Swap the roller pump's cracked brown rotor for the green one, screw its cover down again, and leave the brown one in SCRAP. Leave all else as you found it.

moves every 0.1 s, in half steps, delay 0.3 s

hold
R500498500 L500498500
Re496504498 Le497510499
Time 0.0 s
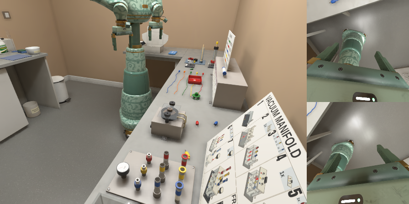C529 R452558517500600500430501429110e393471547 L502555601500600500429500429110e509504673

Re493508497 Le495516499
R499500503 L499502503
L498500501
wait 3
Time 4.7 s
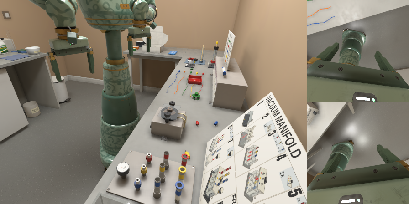C529 R427558387500600500429501429110e367473417 L478555469500600500428500430110e491506541

B527461499
B525463500
B524465500
B523467499
B522469499
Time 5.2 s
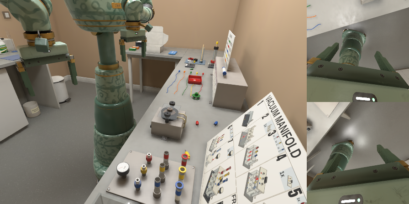C529 R422558360500600500429501430110e362473390 L473555442500600500428500430110e486506514

B520472500
B518475500
B516477500
B514479500
B512482500
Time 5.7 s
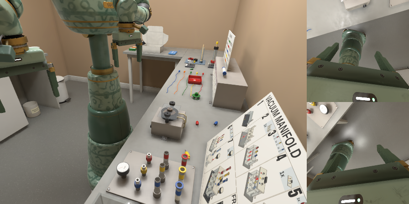C529 R418558338500600500429501430110e358473370 L469555421500600500428500430110e482506494

B510486499
B508489499
B506492500
B504495500
hold
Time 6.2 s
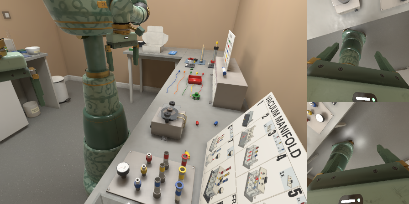C529 R415558328501600500429501430110e356473359 L467555411500600500428500431110e480506483

hold
hold
R501500502 L501500502
R500508500e500508500 L500508500e500508500
R500518500e500518500 L500518500e500518500
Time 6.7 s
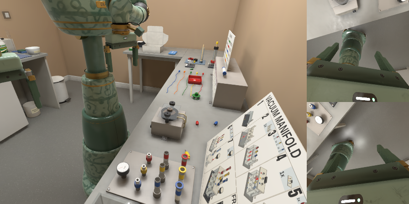C529 R415558328500600500429501430110e356473357 L467555410500600500428500431110e480506481

R500526500e498528501 L500526500e500528500
R500534500e498536501 L500534500e500536500
R499542503e500542500 L500542500e500540500
R499550503e504546502 L500550500e503540501
R500548500e504544502 L500548500e503540501
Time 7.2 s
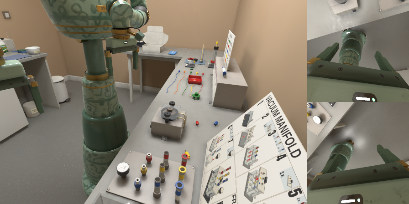C529 R415564327501600500429501430110e356479358 L467561410500600500428500431110e480512481

R500540500e500542500 L501540502e500540500
R500536500e500540500 L499538503e500540500
R500536500e499538498 L498536501e500540500
R500538500e499538498 L500538500e500540500
R500540500e500540500 L500540500e500540500
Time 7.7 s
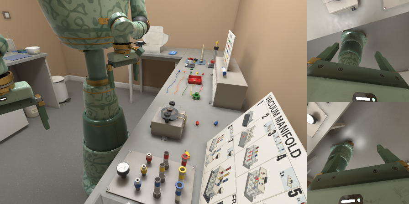C529 R415577327500600500429501430110e356491358 L467574410500600500428500431110e480523481

R500538500e500540500 L500538500e500540500
R498536501e499538498 L500536500e500540500
R498538501e499538498 L500538500e500540500
R501538502e499540498 L501538502e500540500
R501540502e502540499 L499540503e500540500
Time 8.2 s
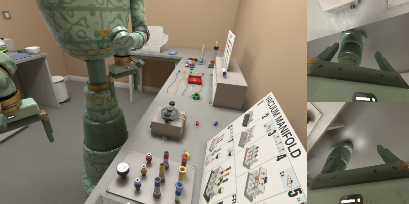C529 R415588327500600500429501430110e356502358 L467584410500600500428500431110e480534481

R500538500e501538497 L498538501e500540500
R500538500e499540498 L500538500e502540499
R500538500e499540498 L500538500e502540499
R500538500e499538498 L501540502e500540500
R500536500e499538498 L501538502e500540500
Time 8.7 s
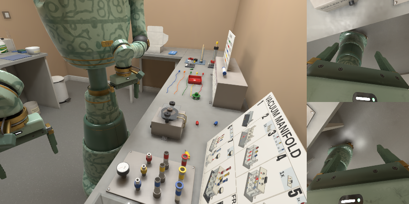C529 R415599327500600500429501430110e356513357 L467596410500600500428500431110e481546481

R500538500e499538498 L500538500e502540499
R498538501e500536496 L500536500e501540497
R500536500e498536497 L500536500e499542498
R500536500e498538497 L498536501e500542500
R501534502e498536497 L498534501e500542500
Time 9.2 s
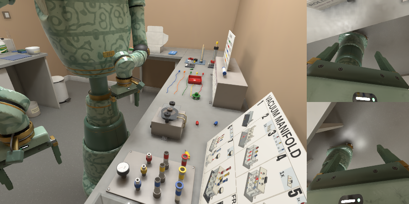C529 R415610328500600500429501430110e356523357 L467606410500600500428500431110e481557481

R500526500e495532496 L500526500e497542499
R500516500e495522496 L500516500e497528499
L500508500
hold
hold
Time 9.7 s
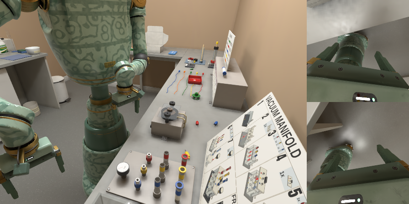C529 R415618327501600500429501430110e355532356 L467614410500600500428500431110e480568481

hold
hold
L501480502500524500460
L504460502500550500460
L510452501500576500460
L513448499500596500463
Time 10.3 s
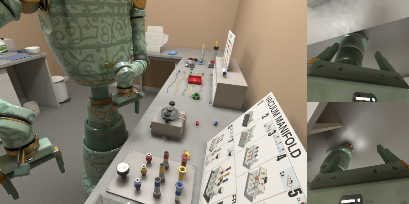C529 R415618327501600500429501430110e355532356 L467613410500600500423500436098e481567481

L519450500501604502500
L527454502501606502500
L533458501500608500500e577470481
L538462500500608500500e598456480
L543466502500606500500e586454487
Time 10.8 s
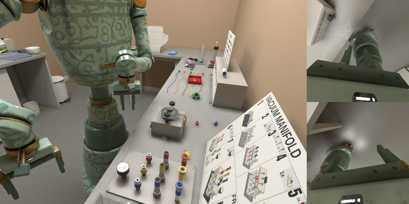C529 R415618327501600500429501430110e355532356 L471601410500600500400500510033e493564477

L547472504500606500500e556468499
L549476503500608500500
L550480502500606500500e544474506
L553484503500606500500e538478509
L554488504500608500500e523490514
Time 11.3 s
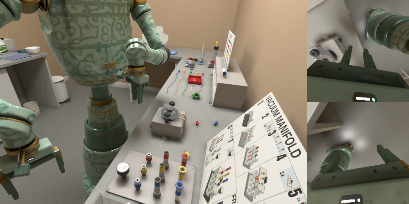C529 R415618327501600500429501430110e355532356 L484590411500600500468500595033e512554475

L554490504500608500500e512496516
L553492503499608498500e507500515
L553496503499608498500e504502514
L554498504500608500500e518490515
L556498503500608500500e522486513
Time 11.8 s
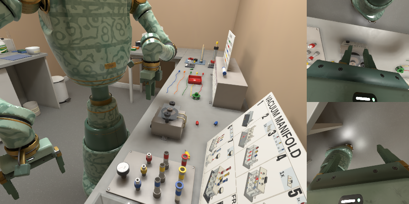C529 R415618327501600500429501430110e355532356 L497587411500600500556500583033e518551479

L556498503499606498500e510494513
L553502503499600498500e502502511
L550504502500586500500e501504509
L534510502500552500500
L515514502500520500500
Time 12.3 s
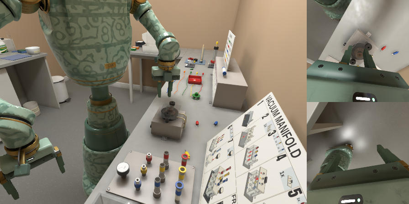C529 R415618327501600500429501430110e355532356 L513587412500600500600500495033e521550482

L504510502
hold
hold
hold
hold
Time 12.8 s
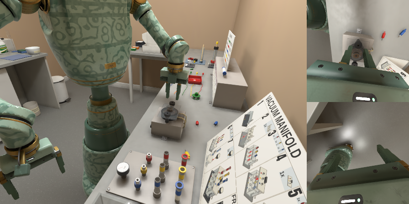C529 R415618327501600500429501430110e355532356 L519589412500600501593501463033e521551483

L501516502499496498500
L502534503499492498500
L500538504498492501500
L499534503498494501500
L498520501500496500500
L498506501500498500466
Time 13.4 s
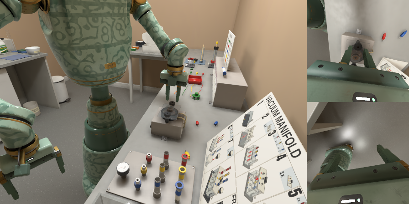C529 R415618327501600500429501430110e355532356 L519594413500600500594500467033e518553484

hold
L500498500
hold
L500498500500492500500
L500498500500450500500e490506499
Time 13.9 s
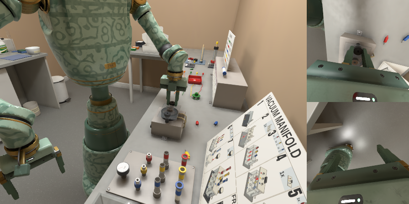C529 R415618327501600500429501430110e355532356 L519598413500600500595500469025e517554485

L500498500500406500500
L500498500500388500500e485510498
L498498501500384500500
L498498501500384500500e482510497
L497498499500384500500
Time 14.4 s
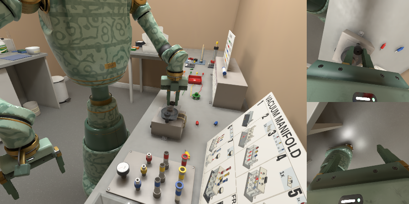C529 R415618327500600500429501430110e355532356 L519598413500600500599500517025e515556484

L497498499500382500500
L496498500500382500500e477514493
L496498500500384500500
L496498498500384500500e470514490
L496498498498384501500
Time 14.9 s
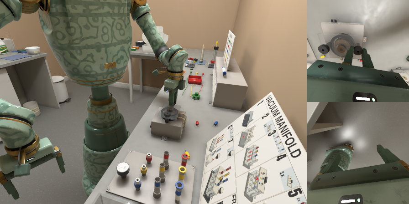C529 R415618328500600500429501430110e355532356 L520598413500600500527500596025e510559484

L496498498498384501500
L496498498498384501500e460514485
L497498495498384501500
L497498495498384501500
L498498497498382501500
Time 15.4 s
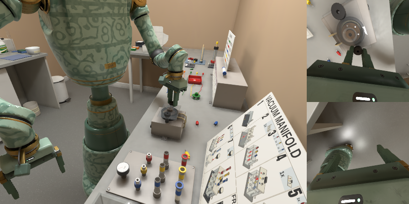C529 R415618328500600500429501430110e355532356 L520598413501600500425500567025e501562481

L500500496498382501500
L500500496498384501500
L500500496500384500500
L501500497500384500500e469498484
L501500497499384498500e495500499
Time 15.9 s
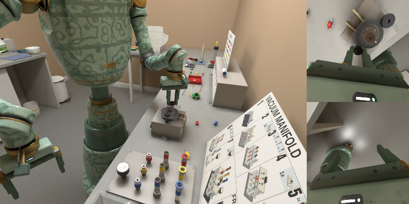C529 R415618328501600500429501430110e355532356 L519598413500600500408500462025e487565474

L503500498499384498500e500500500
L503500498499384498500e502500499
L503500498500390500500e503500501
L503500501500422500500e504500502
L503500501499466498510
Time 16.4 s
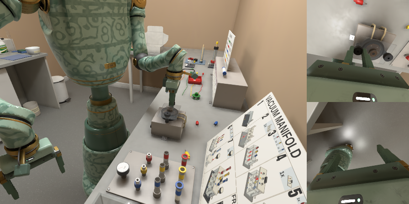C529 R415618328501600500429501430110e355532356 L519598413500600500493500400025e482564471

L503500501499532498508
L502500499500590500500e546500526
L500498500500612500500
L500498500500616500500
L500498500500618500500
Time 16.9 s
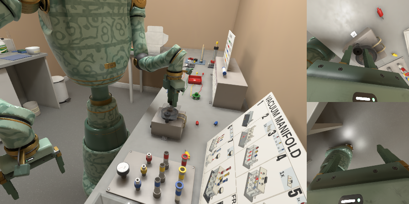C529 R415618327501600500429501430110e355532356 L519598413500600500518499402033e487564474

L500498500500616500500
L500500500500616500500
L500500500501616502500
L500500500501616502500
L498498501500616500500
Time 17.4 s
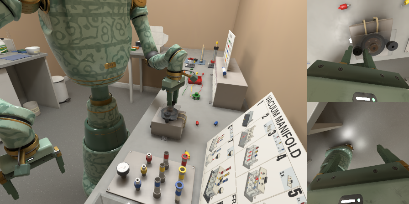C529 R415618327501600500429501430110e355532356 L519598413501600500420500440033e501562481

L498498501500616500500
L500500500500616500500e520490506
L500498500500616500500
L500498500500616500500
L501498502500616500500e516492504
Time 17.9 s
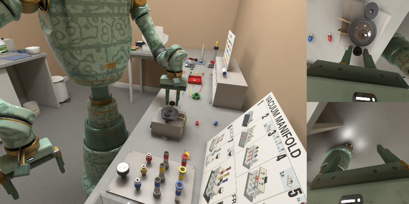C529 R415618327501600500429501430110e355532356 L519598413501600500411501546033e510558483

L498500501500616500500
L500500500500616500500
L500498500500616500500e513492502
L500500500500618500500
L500500500500618500500
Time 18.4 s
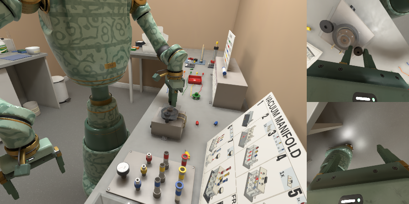C529 R415618327500600500429501430110e355532356 L519598413501600500503500600033e516555484

L500498500500616500500e508492502
L498498501500616500500
L498500501500616500500
L501500502500610500500e508496502
L500498500500578500500
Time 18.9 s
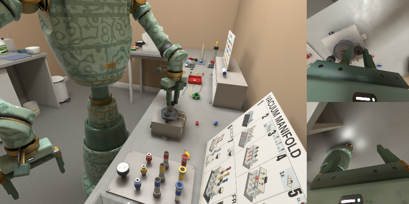C529 R415618327501600500429501430110e355532356 L519598413500600500591500541033e518553485

L500498500500542500500
L500498500500516500500
L498500501500504500500
hold
hold
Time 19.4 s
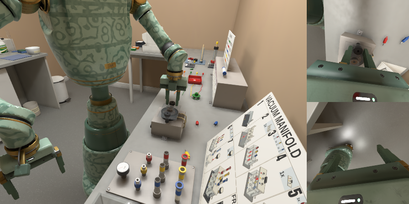C529 R415618327501600500429501430110e355532356 L519598413501600500595499470033e520552485

L500500500500450500488
L500500500498400501500e490508499
L501500502498384501500
L498500501500384500500
L498500501501384502500e486508497
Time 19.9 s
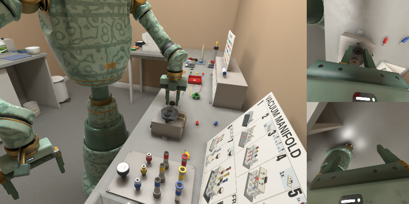C529 R415618327500600500429501430110e355532356 L519598413501600500600499495025e519553485

L496500500499382503494
L496500500500382500500
L496500500500384500500e485512498
L495500499498384501500
L495500499498384501500
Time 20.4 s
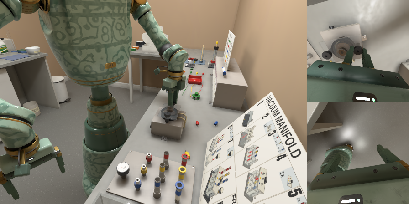C529 R415618327500600500429501430110e355532356 L520598413501600500548500588025e517554485

L495500496498384501500e481510495
L495500496498384501500
L495500496498384501500
L497500495498384501500e475514494
L497500495498382501500
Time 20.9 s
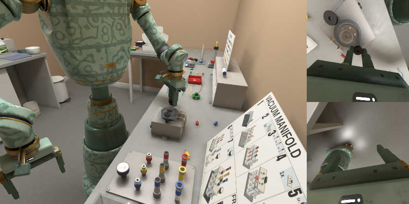C529 R415618328501600500429501430110e355532356 L520598413501600501442500582025e512557484

L497500495497382499500
L499500494497384499500e466514490
L499500494497384499500
L501500495497382499500
L501500495497384499500
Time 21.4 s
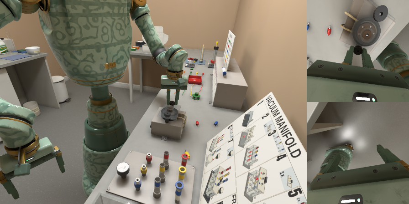C529 R415618328501600500429501430110e355532356 L519597414500600501401500484025e505561482

L501500495497384499500
L502500496497382499500
L503500498498382501500
L503500498500390500500
L504500500499422498500
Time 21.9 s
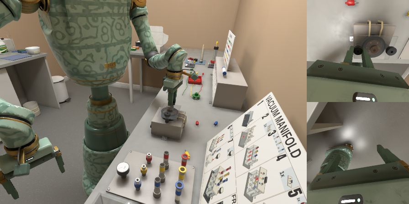C529 R415618328501600500429501430110e355532356 L519597413500600500483500401025e493564477

L503500501499466498510
L503500501500532500508
L502500499500590500500e549500526
L502498499499612498500
L500500500500616500500
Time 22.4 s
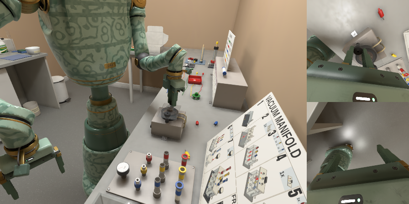C529 R415618327501600500429501430110e355532356 L519597413500600500535500406034e486564473

L500498500500618500500
L498500501500616500500
L500498500500616500500
L500498500501616502500
L500500500501616502500
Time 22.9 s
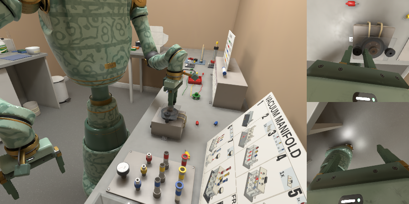C529 R415618327501600500429501430110e355532356 L519597413501600500435501424033e501562480

L500500500498616501500e524488509
L501498502500616500500
L500498500500616500500
L498500501500616500500e519492505
L500500500500616500500
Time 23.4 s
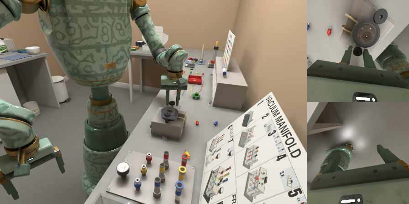C529 R415618327501600500429501430110e355532356 L519598413500600500403500525033e510558483

L500498500500616500500
L498498501500616500500e512492504
L500498500500616500500
L500500500500618500500
L501500502500618500500e509494504
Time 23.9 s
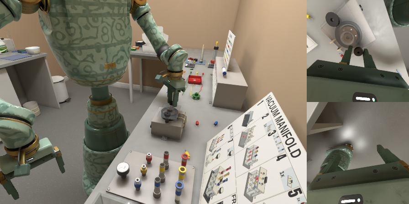C529 R415618327500600500429501430110e355532356 L519597413500600500492500600033e515555484

L500498500500616500500
L498498501500616500500
L498500501500616500500
L500500500498616501500e507496503
L500498500498610501500
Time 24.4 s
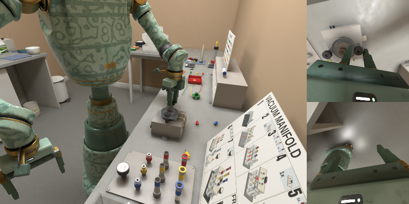C529 R415618327501600500429501430110e355532356 L519597413500600500580500560033e519553485

L498500501500578500500
L500500500500534500488
L500500500500468500500
L501498502500410500500e490508499
L498498501500386500500
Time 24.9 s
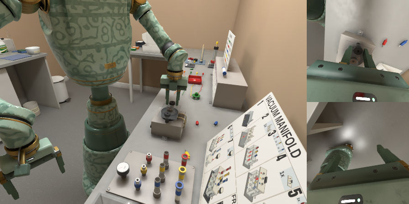C529 R415618327501600500429501430110e355532356 L519598413500600500597500474033e520552485

L498498501500384500500
L498498501500384500494e487508498
L497498502500382500500
L496498500500382500500
L496498500498384501500e486510497
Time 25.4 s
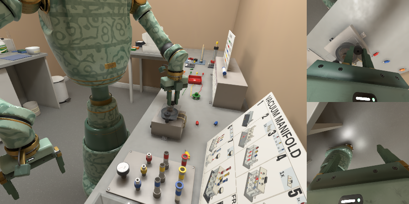C529 R415618327500600500429501430110e355532356 L520598413500600500582500558024e518553485

L495498499498384501500
L495498499498384501500
L493498497498384501500e481512495
L495498496498384501500
L495498496498382501500
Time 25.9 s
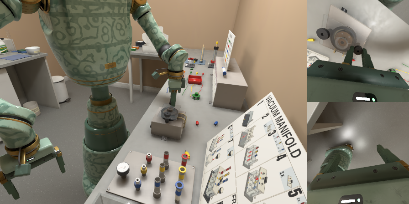C529 R415618328500600500429501430110e355532356 L520597413501600500472500596024e515556485

L497498495498384501500e477512493
L497498495498384501500
L497498495498382501500
L499500494497382499500e470512490
L499500494497384499500
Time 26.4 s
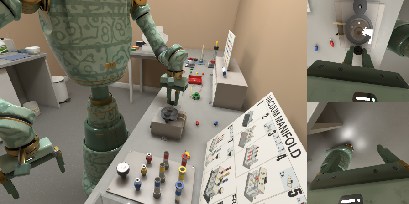C529 R415618328501600500429501430110e355532356 L519597414501600501404500528024e509559483

L500500493497384499500
L501500495497382499500
L501500495497382499500
L502500496497384499500e449514477
L502500496499384498500
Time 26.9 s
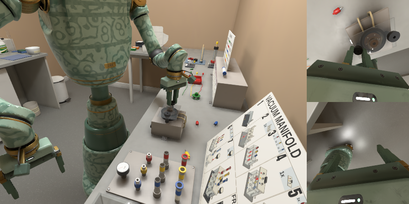C529 R415618328501600500429501430110e355532356 L519597413500600501433500426024e501562480

L503500498499390498500
L504500500499422498500
L504500500499458498500
L503500501499482498500e498500501
hold
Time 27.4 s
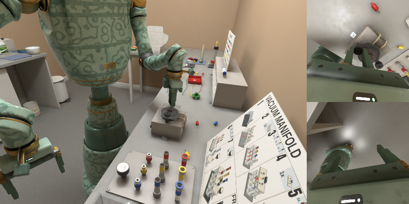C529 R415618328501600500429501430110e355532356 L519597413500600500532500405024e486564474

hold
hold
L503500501499550498510
L502500499499600498508
L502500499499616498500e563492530
